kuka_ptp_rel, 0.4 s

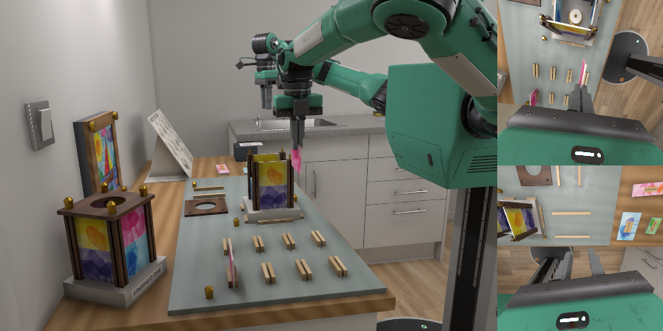R joints 129 72 -107 112 -70 104 -149, 468 -402 1111, 0 1 -100, 18 -98 -1, 31. L joints 121 24 -105 112 116 -77 -8, 467 26 1051, -1 -4 -100, -100 -1 1, 2. Torso joints 576. Base. Camera 688 881 1225, -11 -96 -25, -99 12 -3

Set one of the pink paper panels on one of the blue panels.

R: PTP_REL {A1 0.06, A2 -0.07, A3 0.04, A4 0.06, A5 0.07, A6 0.04, A7 0.14}
L: PTP_REL {A1 -1.66, A2 -11.37, A3 1.84, A4 -16.82, A5 2.53, A6 -1.81, A7 -4.49}
L: GRIP(0.0)
